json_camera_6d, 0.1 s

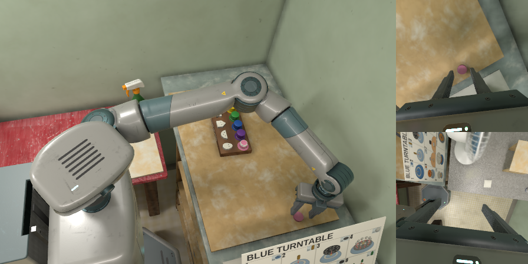R 183 447 369, -7 59 81, 24 79 -56, 128. L 358 276 1030, -7 58 81, 98 18 -4, 52. Base. Camera 1888, 6 -59 -81
{"right": {"position": [0.183, 0.447, 0.369], "rotation": [0.968, -0.159, 0.195, 0.243, 0.795, -0.557], "gripper": 0.128}, "left": {"position": [0.358, 0.276, 1.030], "rotation": [0.171, -0.792, 0.585, 0.982, 0.182, -0.042], "gripper": 0.052}, "base": [0.000, 0.000, 0.000]}

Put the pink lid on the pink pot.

{"right": {"position": [0.183, 0.447, 0.369], "rotation": [0.968, -0.159, 0.194, 0.243, 0.794, -0.557], "gripper": 0.128}, "left": {"position": [0.358, 0.285, 1.040], "rotation": [0.171, -0.792, 0.586, 0.983, 0.178, -0.045], "gripper": 0.052}, "base": [0.000, 0.000, 0.000]}
